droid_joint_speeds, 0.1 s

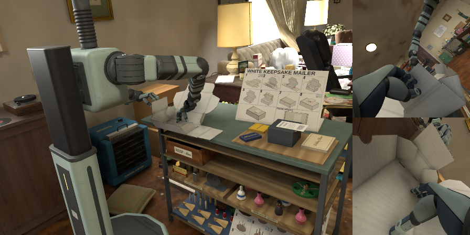R joints 84 18 56 71 16 -18 -105, 525 -16 731, 2 3 -100, 18 98 3, 81, tips 13 -14 102, 18 86 105, 2 94 103, -11 91 102. L joints 54 56 95 84 5 -52 -122, 471 138 830, 7 -73 -68, -16 66 -73, 10, tips 13 -28 105, 18 -52 105, 3 -51 105, -11 -51 102. Torso joints 701. Base. Camera -503 -949 1283, 68 65 -35, 66 -74 -9

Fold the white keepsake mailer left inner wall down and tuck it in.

[0.00, 0.00, 0.00, 0.00, 0.00, 0.00, 0.00, 0.05, 0.000, 0.000, 0.000, 0.000, 0.000, 0.000, 0.000, 0.000, 0.000, 0.000, 0.000, 0.000, 0.27, -0.24, -0.21, -0.17, 0.16, -0.12, -0.22, 0.87, 0.000, 0.000, 0.000, 0.000, 0.000, 0.000, 0.000, 0.000, 0.000, 0.000, 0.000, 0.000, -0.001, 0.000, 0.000, 0.00]
